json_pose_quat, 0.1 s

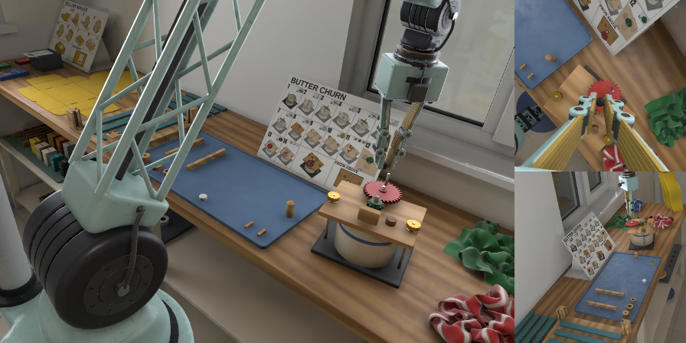R 720 -99 244, 0 2 -100, 70 -71 -2, 16. Base. Camera -148 -395 716, 67 53 -53, 65 -76 7
{"arm": {"position": [0.720, -0.099, 0.244], "rotation": [0.011, -0.925, -0.381, -0.002], "gripper": 0.016}, "base": [0.000, 0.000, 0.000]}

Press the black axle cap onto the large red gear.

{"arm": {"position": [0.725, -0.109, 0.235], "rotation": [0.002, -0.925, -0.379, -0.001], "gripper": 0.000}}
